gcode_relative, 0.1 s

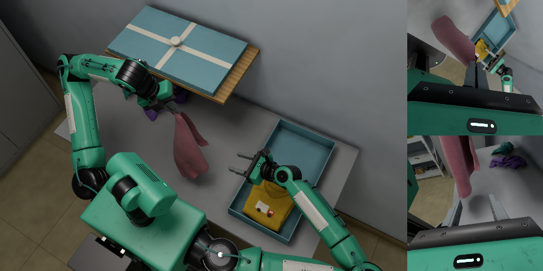R 410 -116 261, -1 92 -40, 100 1 0, 55. L 372 85 506, 26 -37 -89, 49 -75 45, 2. Base. Camera -96 -393 1452, 39 32 -86, 52 -85 -8

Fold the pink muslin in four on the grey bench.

T1 G91 G1 X1.8 Y1.6 Z-0.1 A0.9 B0.1 C0.1 S52.0
T2 G91 G1 X-0.8 Y-2.1 Z0.0 A-0.3 B0.7 C3.1 S0.0
